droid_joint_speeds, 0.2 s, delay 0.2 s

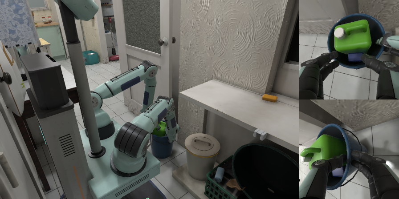R joints -29 101 -17 64 123 24 1, 665 234 275, 37 55 -75, -8 -78 -62, 9, tips 0 -16 176, 15 15 178, -15 17 177. L joints -13 73 -34 114 19 -32 100, 585 345 351, 42 27 -87, 20 -96 -21, 65, tips 0 46 177, 15 -41 178, -15 -41 178. Torso joints 225. Camera -247 -807 1354, 51 73 -46, 81 -59 -4

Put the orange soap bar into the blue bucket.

[-0.46, -0.29, -0.37, 0.67, 0.32, 0.48, -0.66, 0.74, 0.000, -0.028, -0.003, 0.000, 0.033, -0.003, 0.000, 0.039, -0.003, -0.03, -0.05, -0.23, -0.41, -0.25, 1.26, -0.36, 0.73, 0.000, -0.002, 0.000, 0.000, 0.000, 0.000, 0.000, 0.000, 0.000, 0.000]
